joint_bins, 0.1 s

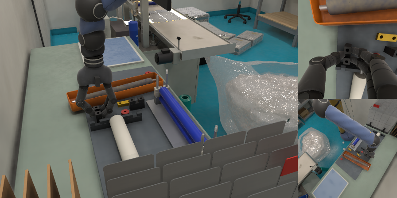R joints 86 56 -116 65 -58 8 -69, 819 -696 911, 6 -1 -100, -99 14 -6, 14, tips 0 -18 176, 15 18 177, -15 18 178. Torso joints 903. Base. Camera 1008 55 1442, -39 -74 -54, -88 47 -2

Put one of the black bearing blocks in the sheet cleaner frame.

129 129 129 129 126 128 129 1 128 128 128 128 128 128 128 128 128 128 128 128 128
